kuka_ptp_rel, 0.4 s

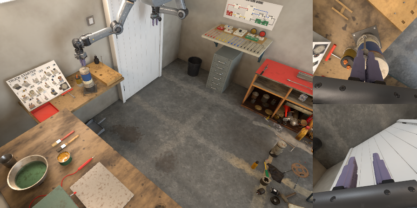R joints -30 8 -8 126 32 -95 -1, 250 -264 317, 0 0 -100, 34 94 0, 35. L joints 11 23 64 58 2 -84 49, 253 729 260, -1 -1 -100, -90 -44 1, 9. Torso joints 770. Base. Camera -1212 1425 1266, 45 -53 -72, -76 -65 1

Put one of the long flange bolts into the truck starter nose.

R: PTP_REL {A1 0.01, A2 0.02, A3 -0.04, A4 0.01, A5 0.00, A6 -0.01, A7 0.05}
L: PTP_REL {A1 -0.50, A2 0.85, A3 0.14, A4 -1.31, A5 -5.46, A6 0.65, A7 -6.39}
L: GRIP(0.3)
